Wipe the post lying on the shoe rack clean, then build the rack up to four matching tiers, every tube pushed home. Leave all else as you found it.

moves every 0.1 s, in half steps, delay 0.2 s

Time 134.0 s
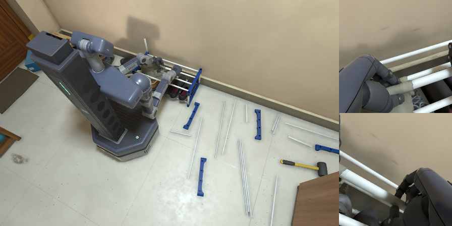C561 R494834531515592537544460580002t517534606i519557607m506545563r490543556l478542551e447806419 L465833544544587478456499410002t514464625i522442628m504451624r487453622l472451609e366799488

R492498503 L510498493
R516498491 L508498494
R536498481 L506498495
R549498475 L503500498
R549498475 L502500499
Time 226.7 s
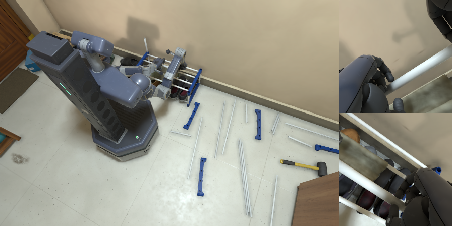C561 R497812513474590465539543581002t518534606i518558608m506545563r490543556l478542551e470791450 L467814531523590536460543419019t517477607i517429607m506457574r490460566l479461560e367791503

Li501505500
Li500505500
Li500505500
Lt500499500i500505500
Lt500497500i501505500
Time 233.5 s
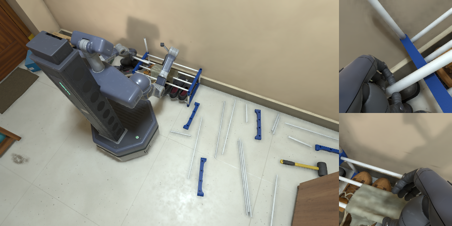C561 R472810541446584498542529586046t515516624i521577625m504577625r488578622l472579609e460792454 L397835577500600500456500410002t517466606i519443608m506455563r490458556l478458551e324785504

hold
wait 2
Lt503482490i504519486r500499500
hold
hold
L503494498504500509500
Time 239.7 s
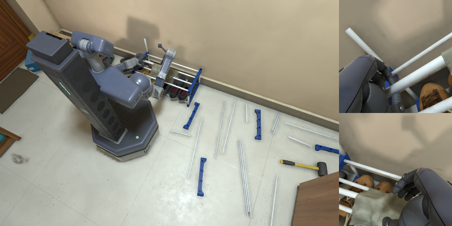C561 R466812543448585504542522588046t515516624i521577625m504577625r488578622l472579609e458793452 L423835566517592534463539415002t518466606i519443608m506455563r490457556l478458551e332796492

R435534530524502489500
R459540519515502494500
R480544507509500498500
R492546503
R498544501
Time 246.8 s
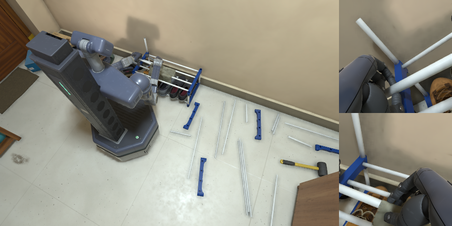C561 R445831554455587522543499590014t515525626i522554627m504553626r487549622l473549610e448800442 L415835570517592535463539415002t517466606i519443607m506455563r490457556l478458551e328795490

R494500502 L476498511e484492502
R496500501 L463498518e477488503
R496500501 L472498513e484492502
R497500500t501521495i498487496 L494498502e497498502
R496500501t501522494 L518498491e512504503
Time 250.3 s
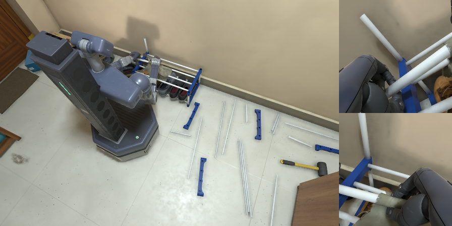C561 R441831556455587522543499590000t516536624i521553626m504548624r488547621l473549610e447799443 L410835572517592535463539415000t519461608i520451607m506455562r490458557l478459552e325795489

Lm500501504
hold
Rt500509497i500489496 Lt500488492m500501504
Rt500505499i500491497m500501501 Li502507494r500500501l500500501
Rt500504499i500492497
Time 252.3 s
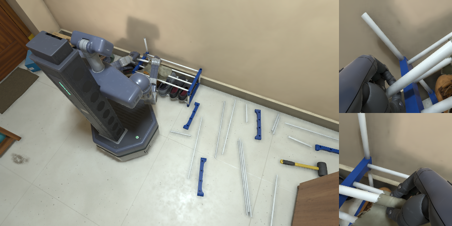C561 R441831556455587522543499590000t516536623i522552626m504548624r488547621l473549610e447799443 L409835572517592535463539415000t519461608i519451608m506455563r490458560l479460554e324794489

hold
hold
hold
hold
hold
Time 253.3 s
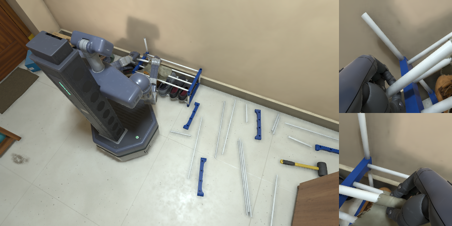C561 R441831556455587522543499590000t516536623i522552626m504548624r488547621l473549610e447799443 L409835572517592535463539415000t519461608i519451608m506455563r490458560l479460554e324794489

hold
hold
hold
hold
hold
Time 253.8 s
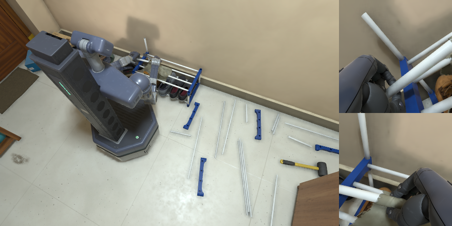C561 R441831556455587522543499590000t516536623i522552626m504548624r488547621l473549610e447799443 L409835572517592535463539415000t519461608i519451608m506455563r490458560l479460554e324794489

hold
hold
Lt500489493i501507495m500500501r499499497l500499498
Lt501488492i502507494
Lt500490493i501506495m500500499
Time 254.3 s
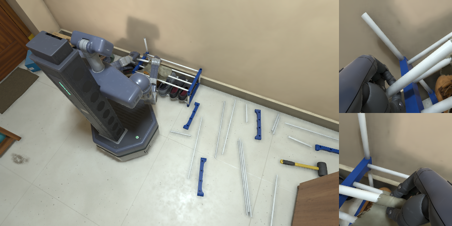C561 R441831556455587522543499590000t516536623i522552626m504548624r488547621l473549610e447799443 L409835572517592535463539415000t519461608i519451608m506455563r490458560l479460554e324794489

Lt500492494i500504496m500499498r500499498l500499498
Lt500494495i501503497m500499498r500499498
Lt500497496i500501498m500499498r500499498l500499498
Lt499498498i500499500m500501501
Lt499498498m500502504r500501501l500501502
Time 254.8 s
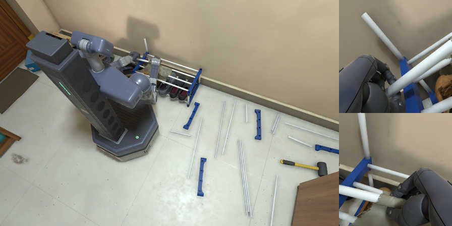C561 R441831556455587522543499590000t516536623i522552626m504548624r488547621l473549610e447799443 L409835572517592535463539415000t518461607i520450607m506453560r490457556l478458551e324794489

Lm500502506r500502503l501502503
Lt501490494i501507496m500502507r500502504l501502504
Lt502482488i503513490m500501504
Lt503478483i504516487m500501502r500499500l500499500
Lt503478484i504516487m500500501r500499498
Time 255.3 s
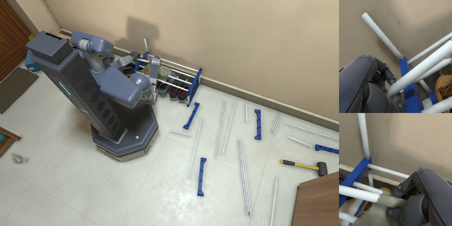C561 R441831556455587522543499590000t516536623i522552626m504548624r488547621l473549610e447799443 L409835572517592535463539415000t518463608i520450607m507455563r490458558l478459553e324794489

Li504515488m500500501l500499498
Lt503480486i504514489r500499498
Lt502483489i503511491
hold
Lt502483489i503512491m500501503r500501500
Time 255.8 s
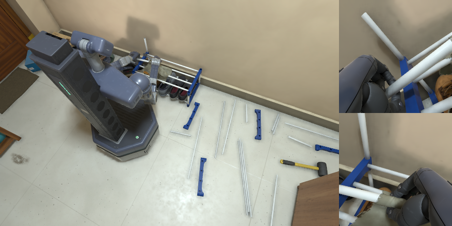C561 R441831556455587522543499590000t516536623i522552626m504548624r488547621l473549610e447799443 L409835572517592535463539415000t518461607i520451607m507454562r490457557l478459552e324794489

Lt502482488
Lt502482489
Lt501486491i502509493m500501501r500499499
Lt501491494i502505496m500500499r500499498l500499498
Lt500495495i501502497m500499498
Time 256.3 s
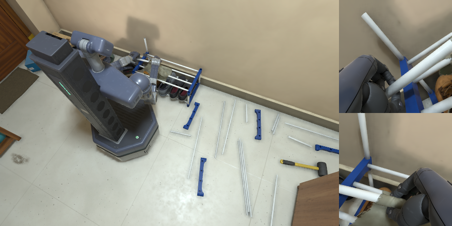C561 R441831556455587522543499590000t516536623i522552626m504548624r488547621l473549610e447799443 L409835572517592535463539415000t518460607i520451607m507454562r490458557l478459551e324794489

Lt500497497i501499499m500499498r500499498
Lt500499498i500498500m500501502r499500500l500500501
Lm500502505r500501502l501501502
Lm500502506r500501504l501502503
Rt500510497 Lt501490494i501507496m500502506r500501504l501502503
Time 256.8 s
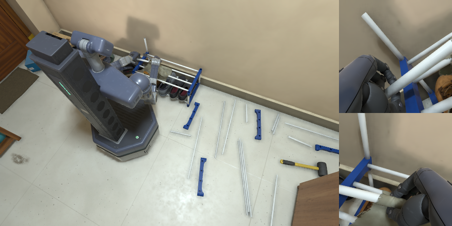C561 R441831556455587522543499590000t516536623i522552626m504548624r488547621l473549610e447799443 L409835572517592535463539415000t517461607i520449607m507454560r490457555l478458550e324794489

Lt502482487i503513490l501501502
Rt501511497 Lt503477484i504516488m500500502r500500499l500499500
Li504516488m500500501r500499498l500499499
Li504514488m500500501l500499498
Lt502484490i503510492r500499498
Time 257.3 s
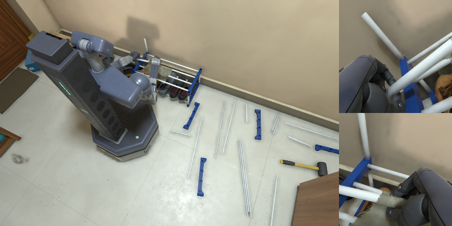C561 R441831556455587522543499590000t516536623i522551626m504548624r488547621l473549610e447799443 L409835572517592535463539415000t518462607i520451606m507455563r490458559l479460553e324794489

Lt501487491i502508493m500501503r500500499l501500500
Lt502486491i503509493r500501501
Lt502484490i503511492
Lt502483489i503512491l500500501
Lt502484490i503511492
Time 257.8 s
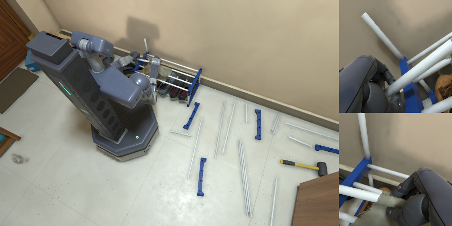C561 R441831556455587522543499590000t516536624i522552626m504548624r488547621l473549610e447799443 L409835572517592535463539415000t518460607i520451607m507454562r490457557l479459552e324794489

Lt501490493i502506495m500501500r500499498l500499498
Lt501493495i501503497m500500498
Lt501496496i501501498m500499498r500499498
Rt500509497 Lt500498498i500499500m500500499r499499498l500499498
Rt500510497 Li500499500m500501503r499500500l500500501
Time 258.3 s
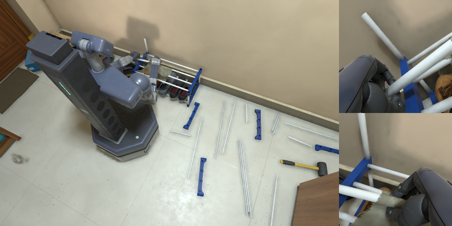C561 R441831556455587522543499590000t516537624i522552626m504548624r488547621l473549610e447799443 L409835572517592535463539415000t518461607i520451607m507454561r490457557l478458551e324794489

Lt500498498i500499500m500502505r500501502l500501502
Rt500511497 Lt500496497i500501499m500502507r500502504l501502504
Lt502488492i502508494
Lt503480486i503515489m500501504r500500501
Lt503478484i504515489m500500502r500499499l500499499
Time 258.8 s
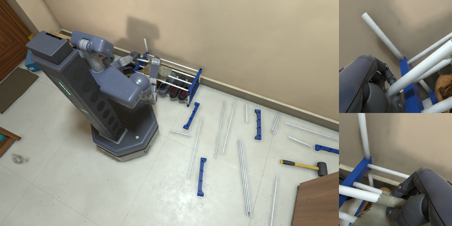C561 R441831556455587522543499590000t516536624i522551626m504548624r488547621l473549610e447799443 L409835572517592535463539415000t517462607i520449607m507455562r490458558l478459552e324794489

Li504516487m500500501r500499498
Lt502480486i503513489r500499498l500499498
Lt502484489i503510491
Li503511491
Rt500509497 Lt502483489i503512491l501500500
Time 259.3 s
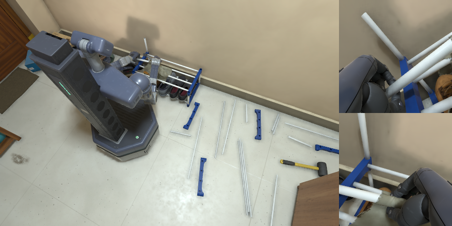C561 R441831556455587522543499590000t516537624i522552626m504548624r488547621l473549610e447799443 L409835572517592535463539415000t518460607i520451607m507454562r490458558l478458552e324794489

Rt500510497 Lt502482488i503512490
Lt502483489i503512491
Lt502484489i503511491m499501503
Lt501487491i502508493m499501501r500499498l500500499
Rt500511497 Lt501491494i502505496m500500498l499500498
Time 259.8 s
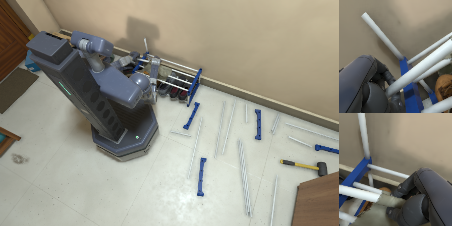C561 R441831556455587522543499590000t516536624i522552626m504548624r488547621l473549610e447799443 L409835572517592535463539415000t518460607i520451607m507454562r490457557l479458552e324794489

Lt500495495i501501497m500499498r500499498
L502498499t500498497i501499499m500499498r499499498l500499498
L506498495t500500498i501498500m500501502r499500500l501500500
R500500500 L512498493i500498501m500502505r500501502l501501502
R500504500 L520498490t500495497i500502499m500502507r500502504l501502504
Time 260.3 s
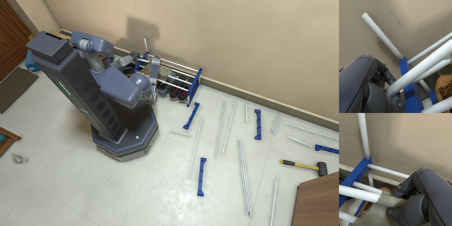C561 R441831556455587522543499590000t516536624i522552626m504548624r488547621l473549610e447799443 L409835572517592535463539415000t518461606i520450606m506454559r490456555l478458550e324794489

R499504498t501509497i498490496m500499499 L525500486t502486492i502510494r500502504l501501504
R499504498 L530502483t503478485i503516488m500501504r500501501l501500502
R499506498t501510497 L530502483m500500502r500499499l500499499
R500506500t501511496i498490496 L530502483t504478484m500500501r500499498
R500506500 L530504483i504514489r500499498
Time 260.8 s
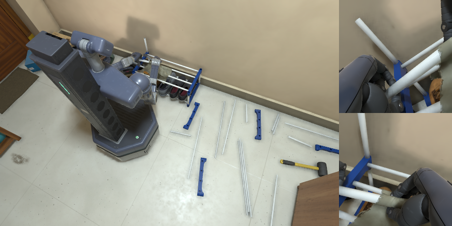C561 R441832556455587522543499590000t516537624i522551626m504548624r488547621l473549610e447799443 L415835569517592535463539415000t517462607i520451606m506455563r490458559l479459553e328796489

R497504500 L523502487m500501501
R497504500t501511497 L516502491t503479485l500500499
Lt502486491i502508493m500502504r500501501l501501501
L505498496t501500498i500494499m500504506r500502504l501501504
Rl501499499 Lt500510500i498485501m500504510r500502508l501502507
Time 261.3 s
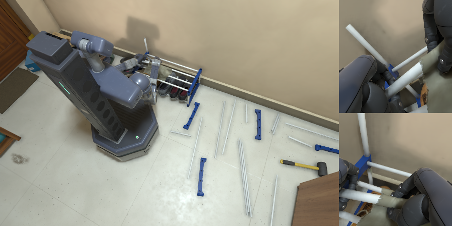C561 R441834556455587522543499590000t515536623i521551626m504548624r488547621l472549610e448799443 L421836566517592535463538415000t518460606i520451606m506454561r490457557l478459551e333798488

Lt500513500i498484502m500501512
Lt499511499i498488502m500499511l500501504
Lm500499508r500500502
Rt501510497i499491497 Lt500502499m500499506r500500502l500500501
Rt501511497 Lt500499499m500500502
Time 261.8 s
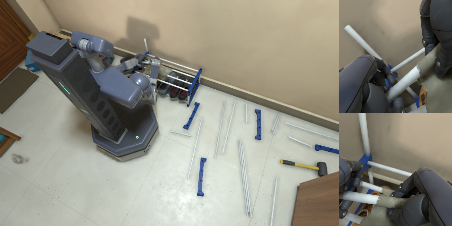C561 R441834556455587522543499590000t515536624i521550625m504548624r488547621l472549609e447799443 L422836566518592534463539415012t518473608i518435608m506457572r490459564l479461558e333798488

Lt500497500m500500499
Lt500497500
Lt500497500m500500498
Lm500500498
Lt500497499
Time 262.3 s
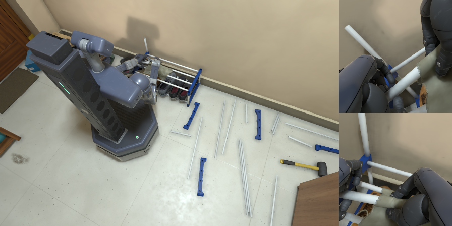C561 R441834556455587522543499590000t515535624i521552626m504547624r488547621l472549609e447799443 L422836566518592534463539415014t517474607i518434608m506456576r490459566l478461559e333798488

Rt501508498i499491497
Rt501506499i499492498m500501501
Rt501505499r500501500 Lt500497499
hold
Lm499501500
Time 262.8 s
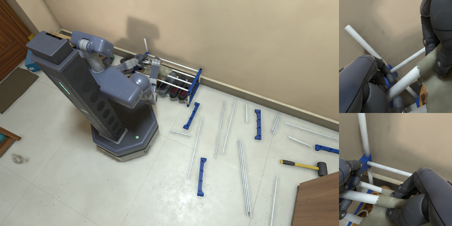C561 R441834556455587522543499590000t515535624i522552626m504547624r488547621l472549609e447799443 L422836566517592534463539415013t517473607i517434608m506456574r490459566l478461559e333798488

hold
Lt500497498
hold
hold
hold
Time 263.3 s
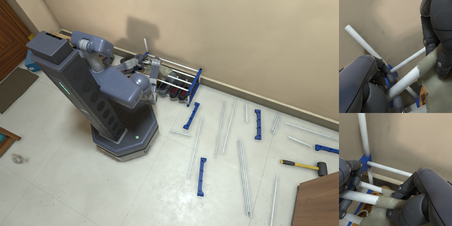C561 R441834556455587522543499590001t514533624i521551626m504548625r488548621l472549609e447799443 L422836566517592534463539415012t517472607i518434608m506456574r490459566l478461559e333798488

hold
Lm501501500
Lt500496498
hold
Lm500501501
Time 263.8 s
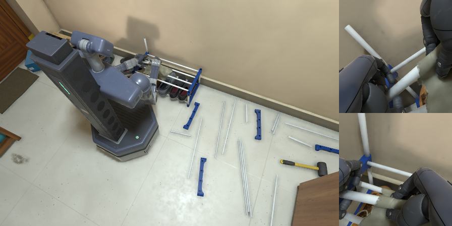C561 R441834556455587522543499590001t515533624i521551626m504548625r488548621l472549609e447799443 L421836566517592535463539415012t517472607i518434608m506456574r490459566l478461559e333798488

hold
hold
hold
hold
Lt500495498
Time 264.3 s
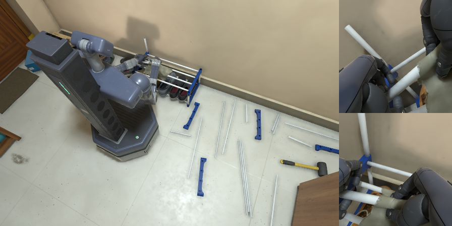C561 R441834556455587522543499590001t515533625i521550626m504548625r488548621l472549609e447799443 L421836566517592535463539415012t517472607i517434608m506457574r490459566l478461559e333798488

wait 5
Lm500500501
Lm500499500
Lt500495497m500499500
Lm500501500
Li500501500m500501500
Lt500495498
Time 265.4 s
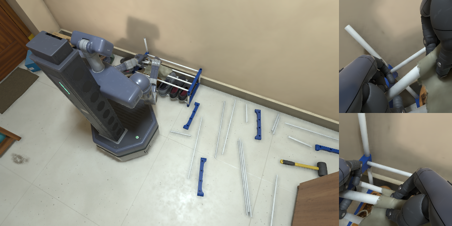C561 R441834556455587522543499590001t515533625i521550626m504548625r488548621l472549609e447799443 L421836566517592535463539415012t517472606i517434608m506456574r490459566l478461559e333798488

Lm500501500
hold
hold
hold
hold
